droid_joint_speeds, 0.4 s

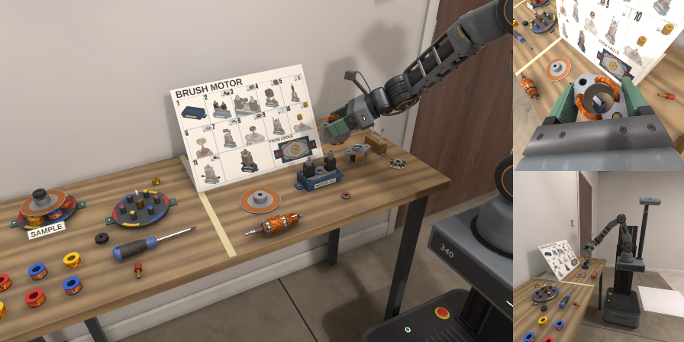R joints 81 12 129 104 37 47, 241 -436 163, 68 -52 -52, -61 -79 -1, 69. Torso joints 433. Base. Camera 777 345 634, -29 -78 -56, -92 39 -6

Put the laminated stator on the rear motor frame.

[-0.37, 0.01, 0.03, 0.42, -0.20, -0.19, 0.37, 0.000, 0.000, 0.000, 0.000]
